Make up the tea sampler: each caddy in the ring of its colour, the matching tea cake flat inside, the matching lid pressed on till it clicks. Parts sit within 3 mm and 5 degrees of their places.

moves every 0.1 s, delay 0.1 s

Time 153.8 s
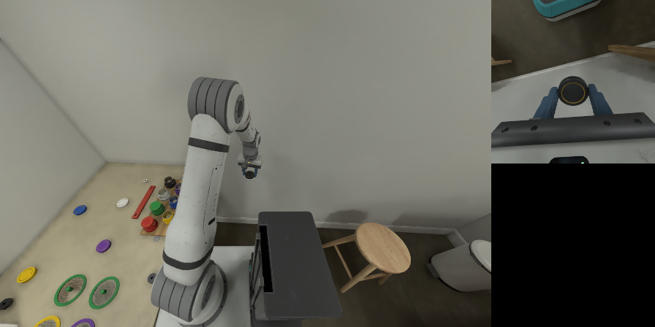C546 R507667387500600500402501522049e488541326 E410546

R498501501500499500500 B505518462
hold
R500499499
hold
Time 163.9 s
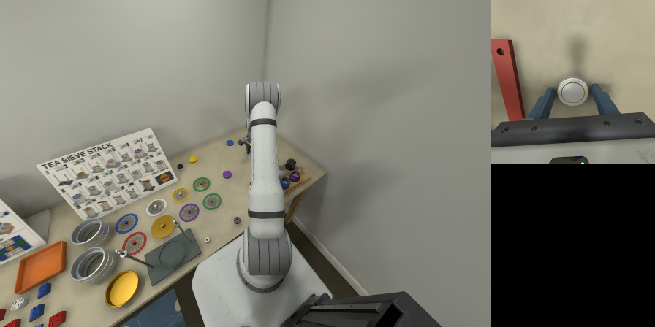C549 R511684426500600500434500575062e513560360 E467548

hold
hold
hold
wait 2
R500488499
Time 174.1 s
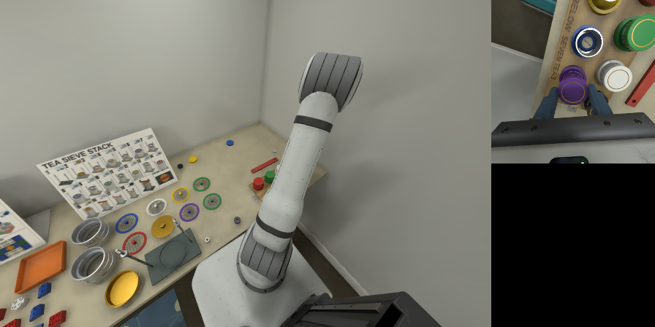C549 R568668382500600500414500551049e542536331 E467548

R499512499
R500511499
R500507500
hold
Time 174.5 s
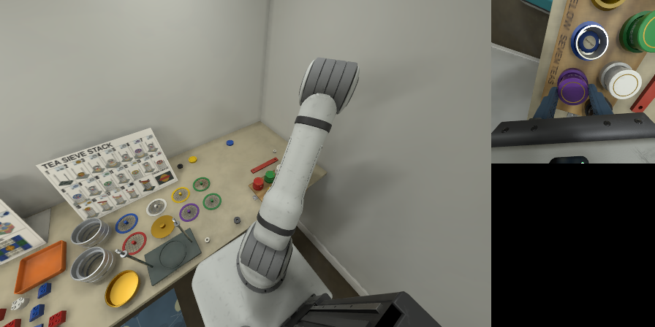C549 R568673382500600500414500551049e543539334 E467548

R500503499
R500500499500500500514
R500500499500500500513
hold
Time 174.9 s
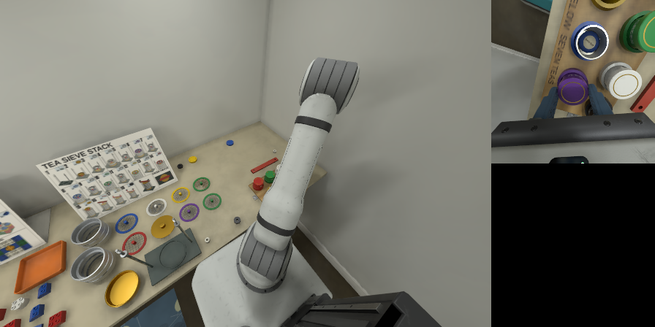C549 R568673382500600500414500551050e543539334 E467548

hold
R500499501
hold
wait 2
R500490500
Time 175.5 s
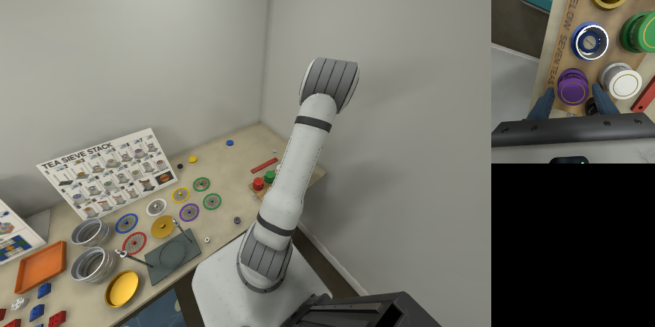C549 R568673382500600500414500551062e543539334 E467548

R497482502
R483484513
R468494526
R458501534
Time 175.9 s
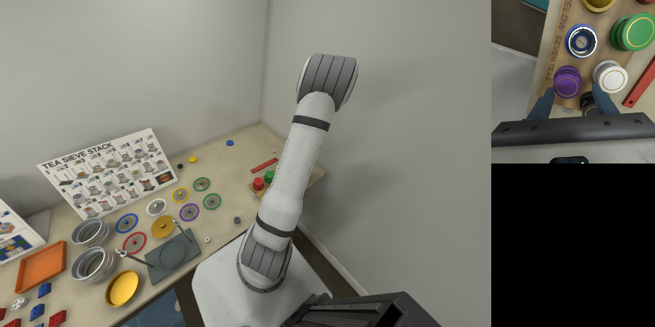C549 R564667386500600501414500551062e540536332 E467548

R456501535
R456500535
R456500536
R456500536
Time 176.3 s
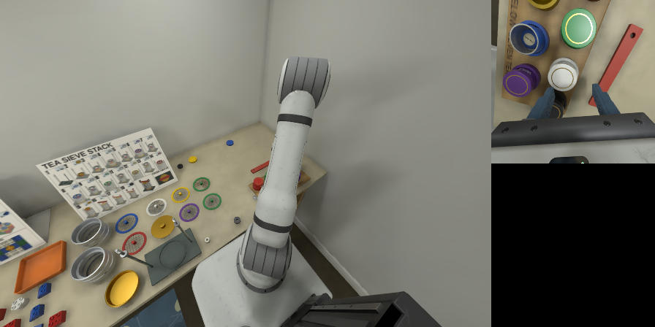C549 R546668400500600500414500551062e532539339 E467548

R456500535
R456500535
R456500535
R456500535
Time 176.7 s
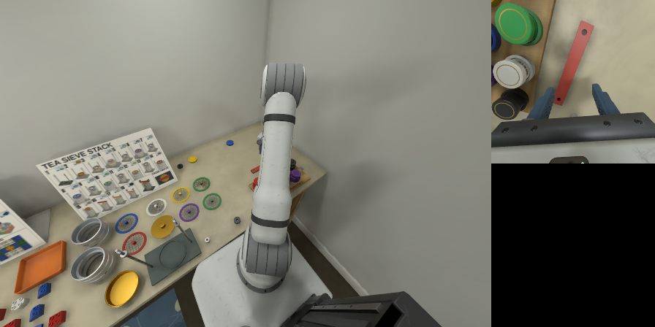C549 R529668413500600500414500551062e523544346 E467548

R456500535
R456501535
R456500535
R456500535
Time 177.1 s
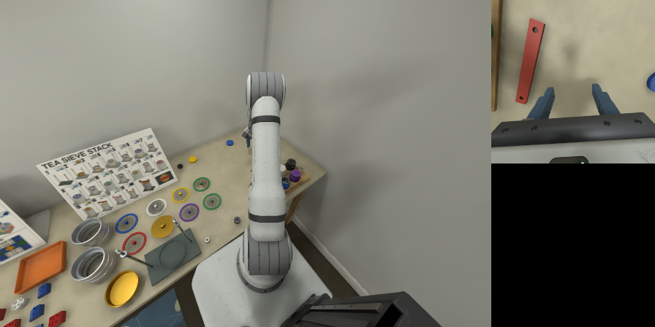C549 R511668428500600500414500551062e514551353 E467548

R456500535
R456500536
R456501536
R457505535
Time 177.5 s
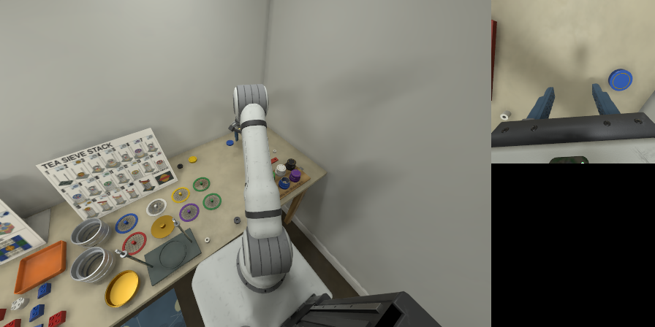C549 R493668442500600500414500552062e505562361 E467548

R458510533
R464518529
R471523523
R484518513
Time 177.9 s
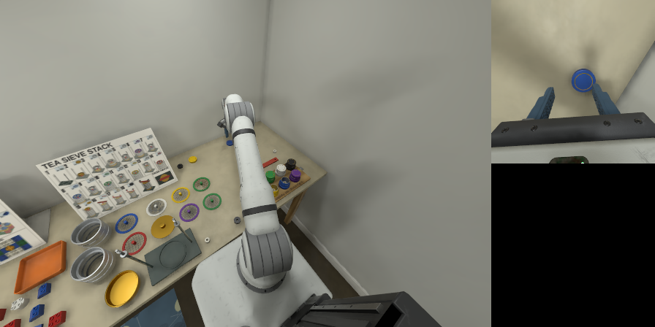C549 R478673454500600500414500551062e496579368 E467548

R494507505
hold
hold
hold
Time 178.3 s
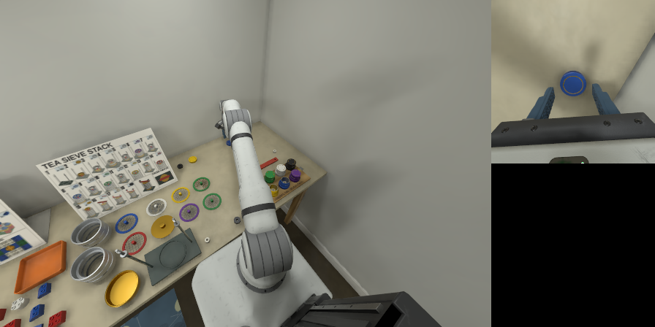C549 R475676456500600500414500551062e493587371 E467548

R501511500
R501520500
R500522500
R500513501500499500500
